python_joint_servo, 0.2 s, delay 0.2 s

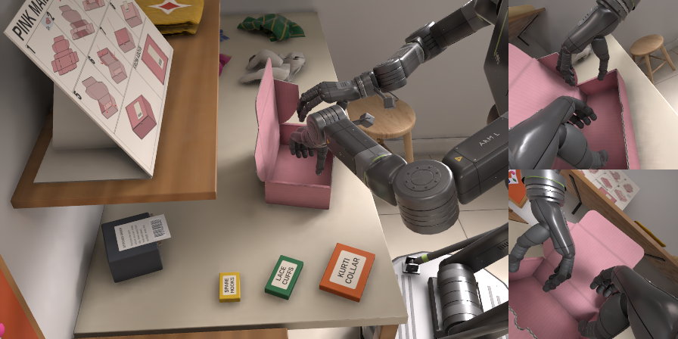R joints 31 35 -61 121 -14 -62 63, 469 -63 932, 51 12 -85, 82 23 52, 57, tips 15 11 124, 21 83 125, 4 83 125, -12 83 122, -27 84 109. L joints 70 38 -87 97 80 -44 -10, 461 55 896, -1 -3 -100, -40 91 -2, 53, tips 15 -12 124, 21 -81 125, 4 -80 125, -13 -81 122, -27 -82 109. Torso joints 352. Base. Camera 441 1062 1750, 13 -74 -66, -99 -15 -2
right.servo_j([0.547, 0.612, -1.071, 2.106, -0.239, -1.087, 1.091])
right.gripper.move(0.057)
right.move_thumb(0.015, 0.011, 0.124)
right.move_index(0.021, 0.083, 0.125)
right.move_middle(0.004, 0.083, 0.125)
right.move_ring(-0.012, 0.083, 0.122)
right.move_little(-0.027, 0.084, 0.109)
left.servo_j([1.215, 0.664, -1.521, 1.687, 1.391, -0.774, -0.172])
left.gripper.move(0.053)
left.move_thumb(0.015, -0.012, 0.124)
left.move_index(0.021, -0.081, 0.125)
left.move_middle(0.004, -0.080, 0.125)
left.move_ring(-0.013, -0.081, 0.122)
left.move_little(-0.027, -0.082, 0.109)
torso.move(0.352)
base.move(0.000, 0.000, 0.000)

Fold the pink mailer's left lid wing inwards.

right.servo_j([0.722, 0.700, -1.151, 2.077, 0.160, -0.956, 0.839])
right.gripper.move(0.059)
right.move_thumb(0.015, 0.010, 0.124)
right.move_index(0.021, 0.084, 0.125)
right.move_middle(0.004, 0.084, 0.125)
right.move_ring(-0.012, 0.085, 0.122)
right.move_little(-0.027, 0.087, 0.109)
left.servo_j([1.204, 0.774, -1.451, 1.672, 1.529, -0.799, -0.079])
left.gripper.move(0.034)
left.move_thumb(0.015, -0.023, 0.124)
left.move_index(0.021, -0.070, 0.126)
left.move_middle(0.004, -0.070, 0.125)
left.move_ring(-0.013, -0.070, 0.122)
left.move_little(-0.027, -0.072, 0.109)
